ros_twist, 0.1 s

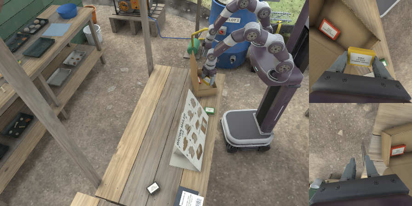R 475 -221 138, 20 0 -98, -1 100 0, 30. L 498 98 139, 4 6 -100, -58 81 3, 71. Base. Camera 800 1260 1288, 6 -65 -76, -100 0 -8

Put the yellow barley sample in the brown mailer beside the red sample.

right_twist: {linear: {x: -0.001, y: -0.004, z: -0.001}, angular: {x: 0.00, y: 0.00, z: 0.00}}
right_gripper: {position: 0.030}
left_twist: {linear: {x: -0.006, y: -0.252, z: -0.031}, angular: {x: -0.07, y: 0.05, z: -0.99}}
left_gripper: {position: 0.063}
cmd_vel: {linear: {x: 0.000, y: 0.000}, angular: {z: 0.00}}
